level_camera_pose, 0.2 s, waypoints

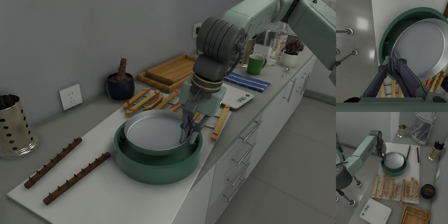R 61 369 466, -16 98 7, -88 -17 45, 6. Base. Camera 467, 1 54 84, 100 -2 0
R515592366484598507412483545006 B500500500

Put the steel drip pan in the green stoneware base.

R515597366484598508412482545000
